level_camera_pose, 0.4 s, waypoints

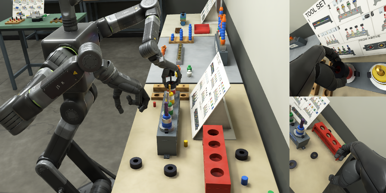R -77 491 867, 0 100 0, 98 0 21, 48, tips 15 15 124, 24 78 125, 6 79 126, -10 41 66, -21 39 60. L 89 664 1396, -1 100 1, -92 0 -39, 43, tips 16 -17 124, 24 -75 125, 6 -76 125, -10 -40 65, -21 -39 59. Base. Camera 832, -3 46 89, 100 7 0
R481623467500600500598500521048t500500500i500500500m500500500r500500500l500500500 L522666599499600501408500461043t500500500i500500500m500500500r500500500l500500500 B500500500

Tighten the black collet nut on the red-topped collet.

Rl501500500 L522666599500600501409499542027t500475495i499512498m500512497r500500496l501499496
